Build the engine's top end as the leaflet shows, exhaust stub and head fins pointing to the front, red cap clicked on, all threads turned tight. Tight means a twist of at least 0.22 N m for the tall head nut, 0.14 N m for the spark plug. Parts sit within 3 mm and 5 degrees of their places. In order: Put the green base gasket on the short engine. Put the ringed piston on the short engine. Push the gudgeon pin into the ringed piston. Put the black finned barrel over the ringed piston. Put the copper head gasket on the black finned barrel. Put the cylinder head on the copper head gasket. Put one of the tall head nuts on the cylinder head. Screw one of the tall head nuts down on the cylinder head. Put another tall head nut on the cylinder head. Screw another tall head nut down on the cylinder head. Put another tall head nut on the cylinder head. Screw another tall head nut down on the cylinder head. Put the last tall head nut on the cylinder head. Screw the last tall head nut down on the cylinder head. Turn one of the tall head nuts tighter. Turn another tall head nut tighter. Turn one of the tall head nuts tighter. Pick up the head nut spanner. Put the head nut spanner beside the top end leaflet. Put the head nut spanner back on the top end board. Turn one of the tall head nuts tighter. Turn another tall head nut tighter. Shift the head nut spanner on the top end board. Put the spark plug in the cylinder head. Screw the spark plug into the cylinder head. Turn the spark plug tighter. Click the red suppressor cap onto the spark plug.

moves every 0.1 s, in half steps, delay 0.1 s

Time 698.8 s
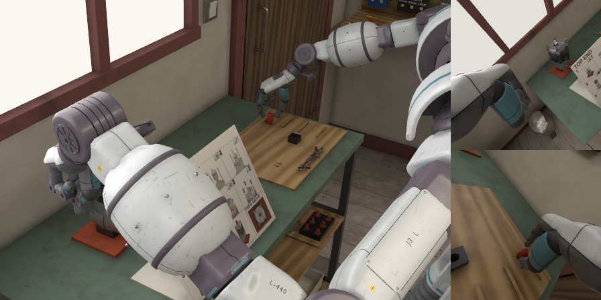C532 R549746732496600500400496498018t522531653i523585655m509554593e669648690 L437661463500600500567500426000t529445600i526439654m508445593e537657387

hold
hold
Rt500503500i500499500
Rt500507500i501496500
hold
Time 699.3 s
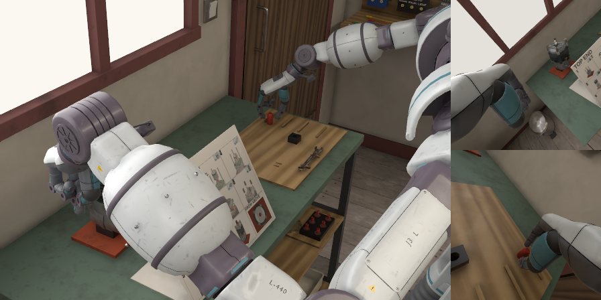C532 R549747732496600501400496498018t522532653i523585655m509554593e669648690 L437661463500600500567500426000t529445600i526439654m508445593e537657387

Rt500505500i501496500
Rt500505500i500496500
Rt500504500
Rt500505500i500496501
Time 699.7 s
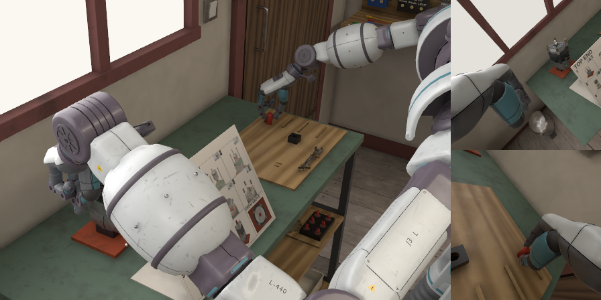C532 R549747732496600501400496498008t522539654i524581655m509554593e669648690 L437661463500600500567500426000t529445600i526439654m508445593e537657387

Rt500504498i500496499
Rt501513496i502487496m500500497
Rt502522492i504478492m500499496
Rt502525491i504477491
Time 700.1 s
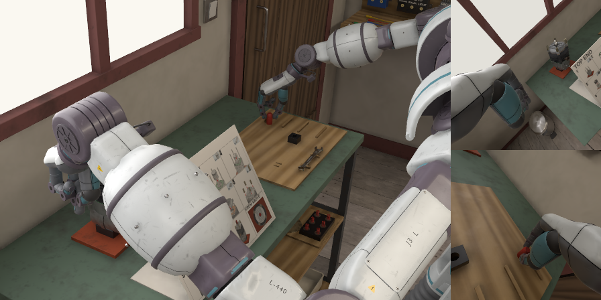C532 R549747732496600501400496498005t522541653i523579655m509555592e669648690 L437661463500600500567500426000t529445600i526439654m508445593e537657387

Rt503525491i504477492m500500496
Rm500500496
Rm500500496
Rm500500496
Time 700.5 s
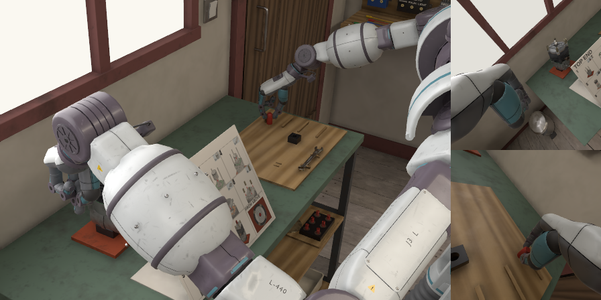C532 R549747732496600501400496498003t521542653i524578654m509554587e669648690 L437661463500600500567500426000t529445600i526439654m508445593e537657387

R499496499
R494474492i503476491m500500496
R485450481
R465444455499498499500m500500497
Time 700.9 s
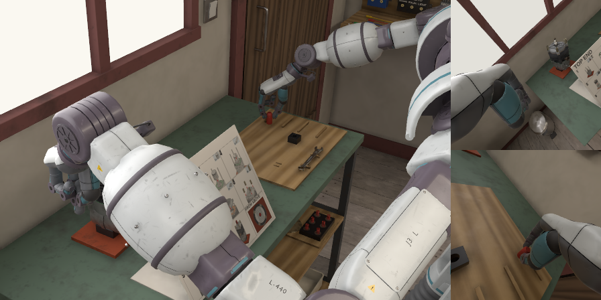C532 R548745731496600500400496498003t521542653i524578655m509554583e669647690 L437661463500600500567500426000t529445600i526439654m508445593e537657387

R447454428499496499500
R434460414t505524492m500501498e480500504
R432458414500496500500
R432456414499496501500
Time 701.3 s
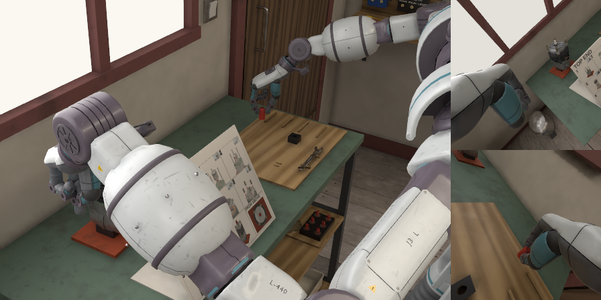C532 R539735718497600500400497497004t521542653i523578654m509554580e668645691 L437661463500600500567500426000t529445600i526439654m508445593e537657387

R437462411499496501500
R436458413499496501500
R434458414500494500500
R433460413
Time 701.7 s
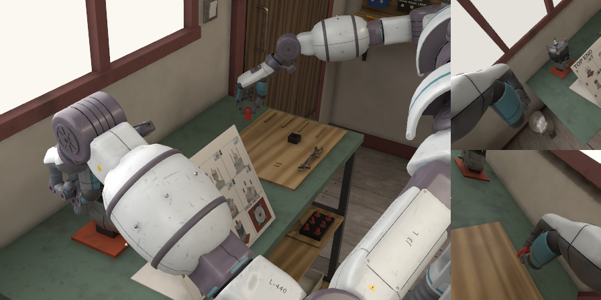C532 R525726700496600500400496494004t521542653i523578654m509555579e662648691 L437661463500600500567500426000t529445600i526439654m508445593e537657387

R434460414500496500500
R434458414500496500500
R434458414500496500500
R434458414500496500500e432530492
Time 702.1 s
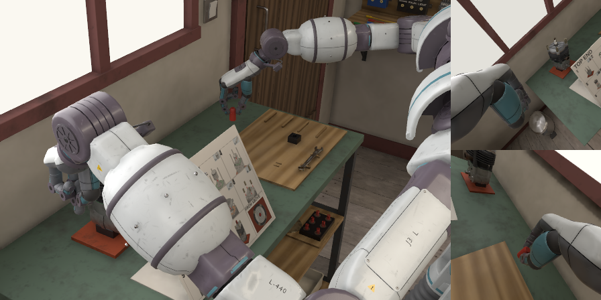C532 R511718682496600500400496491004t521542653i523578654m509555579e652656690 L437661463500600500567500426000t529445600i526439654m508445593e537657387

R434458414500496500500e429528490
R433458413499496501500e426528487
R434460412499496501500
R436460413500496500500
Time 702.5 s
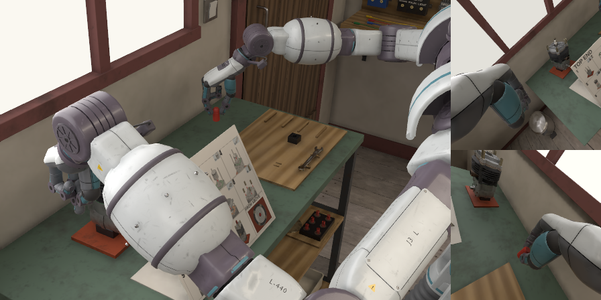C532 R498709664496600499401496488004t521542653i523578654m509555579e637663687 L437661463500600500567500426000t529445600i526439654m508445593e537657387

R434460414500496500500
R434458414500496500500
R434460414501496501500
R436458413501496501500
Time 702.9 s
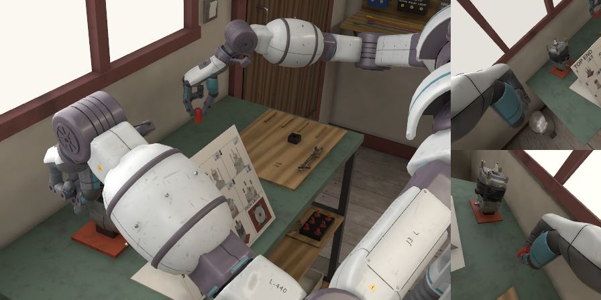C532 R484701645497600499401497485004t521542653i523578654m509555579e619668682 L437661463500600500567500426000t529445600i526439654m508445593e537657387

R436460413500496500500
R434458412500496500500e406498464
R433458413500496500500e407492460
R434460414501496501500e408492455
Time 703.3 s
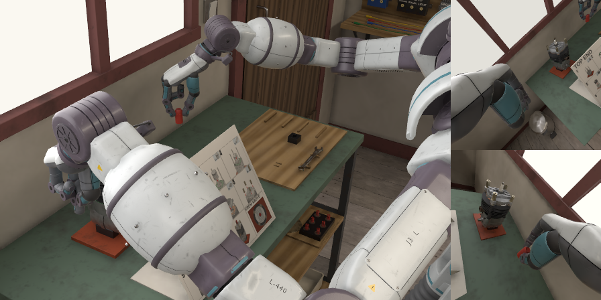C532 R471692627497600499402497483004t521542653i523578654m509555579e599670675 L437661463500600500567500426000t529445600i526439654m508445593e537657387

R434458414500496503500e411490452
R437462411500496500500
R436458413500496500500
R434458414500496503500
